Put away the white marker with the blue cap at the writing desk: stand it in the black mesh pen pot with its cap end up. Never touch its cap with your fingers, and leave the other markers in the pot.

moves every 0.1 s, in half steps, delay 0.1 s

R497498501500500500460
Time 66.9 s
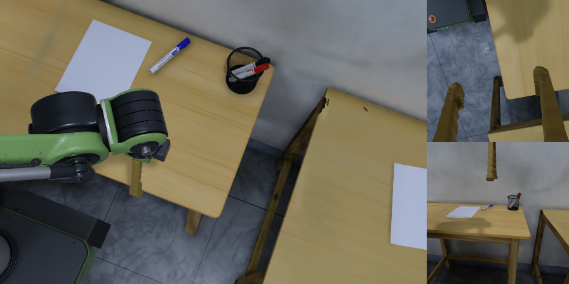C572 R483745310500600500536500593096e361614282

R501502496500498500460
R507506486500494500460
R520518475500484500460
R531534465500472500460
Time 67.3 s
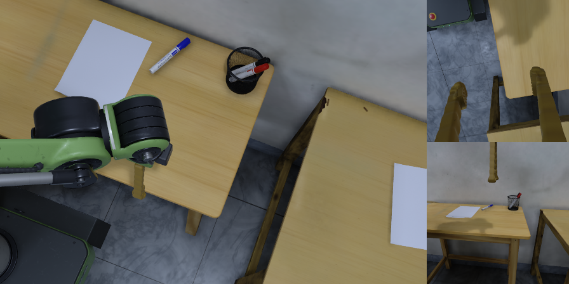C572 R485748307500600500530500595080e364615282

R533548494498458499462
R529558542498450499500
R519558588498452499500
R508548612500460500500
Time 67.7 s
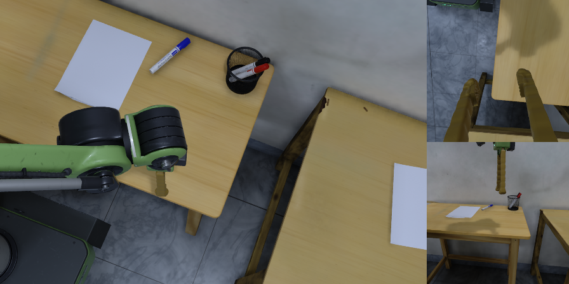C572 R492760314500600500497500600044e379617287

R497538621500468500500
R494534622501470498500
R493534624503470499500
R492532625502472501500
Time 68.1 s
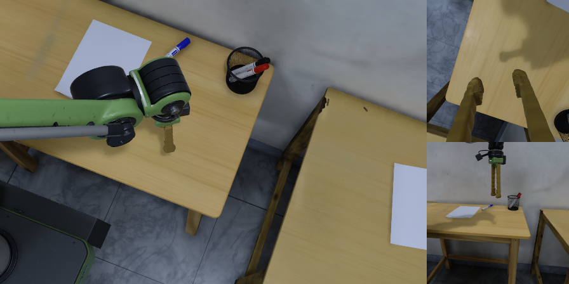C572 R492768340500600499473501596042e389621297

R494534625502472501500
R494534625503472499500
R493534624504472501500
R493536624503472502500
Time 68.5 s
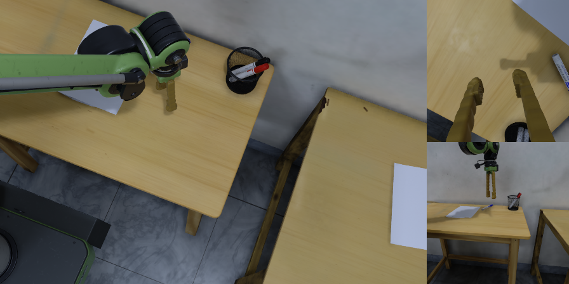C572 R491776367500600499453501588042e398627310

R495538613502472501500
R496544604503474499500
R499546587503478499500
R502548572502480501500
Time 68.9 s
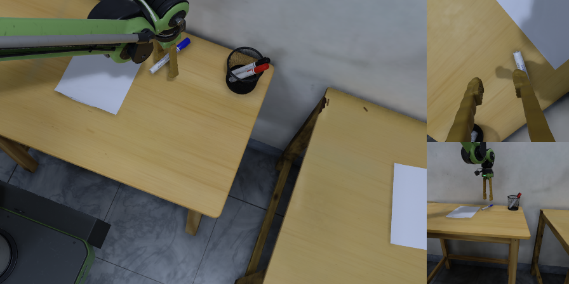C572 R491786389500600499437501577042e406635324

R501542554502484501500
R500530536503490499500
R499514516501496498500
R498504506
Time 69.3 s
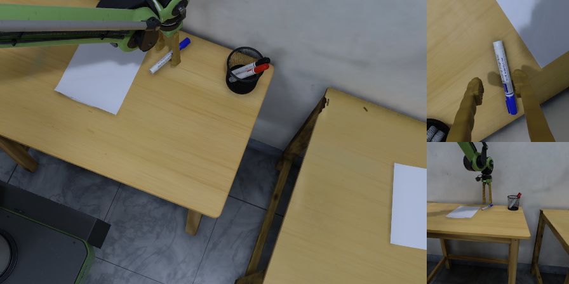C572 R491793397500600500431500572042e410641331

hold
hold
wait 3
R497496501
hold
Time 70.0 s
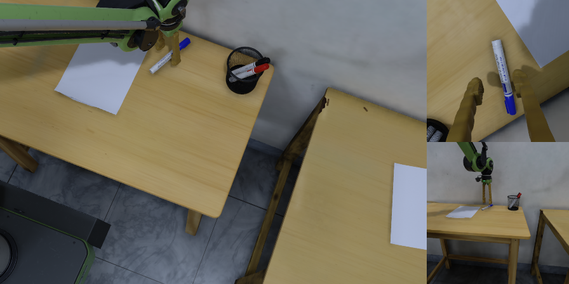C572 R491793398500600500431500572042e410640331

hold
hold
R496506502498498503500
R494514505495498507500
R493524510492498509500
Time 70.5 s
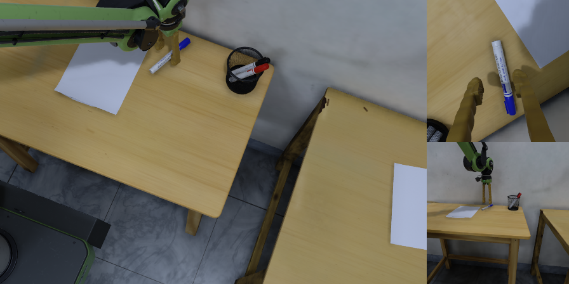C572 R491794398499600499430500571042e411642332

R495532511489498509500
R501534513493498507500
R505528513
R505520511499500502500
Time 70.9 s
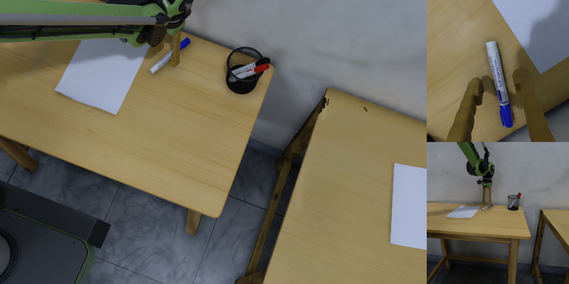C572 R491801400493600493429500571042e416648338

R506514509
R504508505
hold
hold
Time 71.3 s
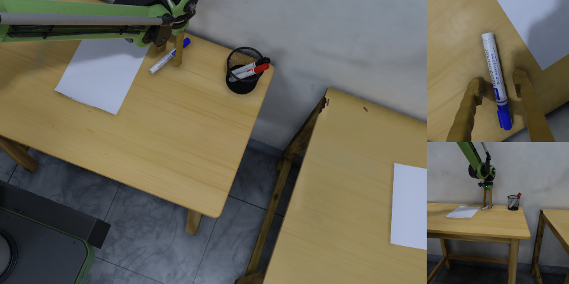C572 R492804402492599493429500571042e418651339

hold
R499498502500500500467
hold
hold
hold
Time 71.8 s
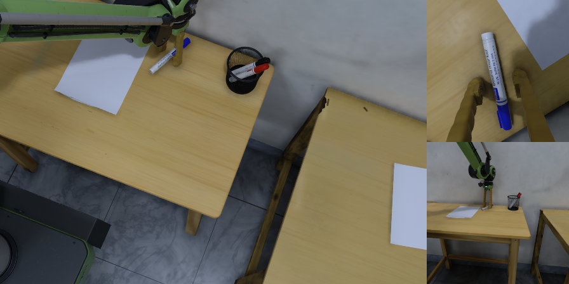C572 R492804402492599493429500571035e418651339

hold
hold
hold
hold
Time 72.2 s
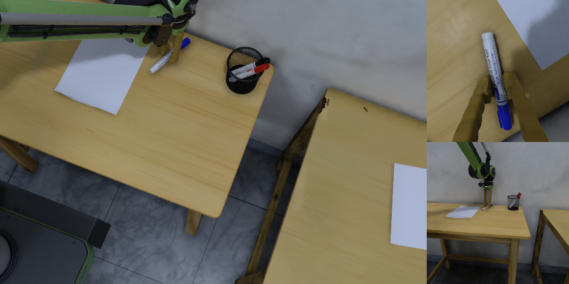C572 R492804402492599493429500571014e418651339

hold
R497498501500500500494
R498496499
R499486497500496500500
R501478488500492500500
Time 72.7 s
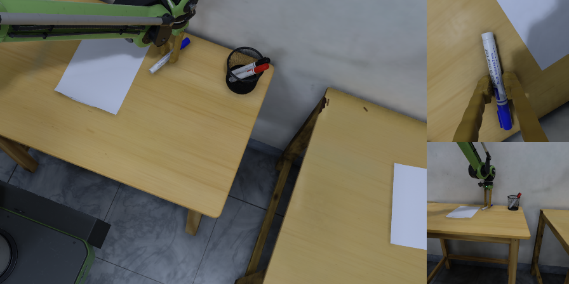C572 R492803402492599493429500570014e418650339

R504478466501476498500
R510482444501458498500
R512488426499446497500
R513496417499440497500
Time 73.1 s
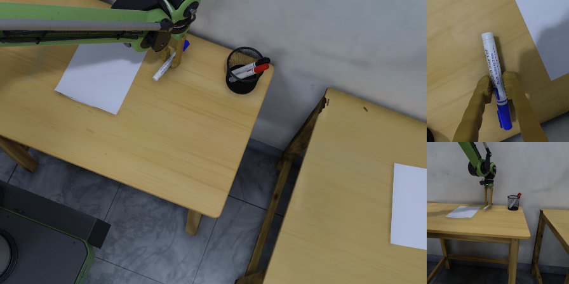C572 R494799392495600492414499552014e416645332

R513498414498438499500
R514500415496438499500
R513504429496446499500
R510510444497456498500
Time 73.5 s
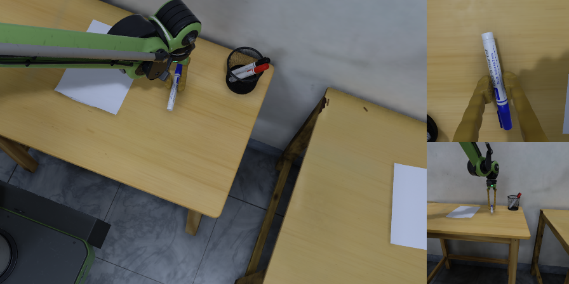C572 R497799374499600491400500508014e416641325

R505518467498474499500
R500520486497488501500
R501512496
R498504499500498500514
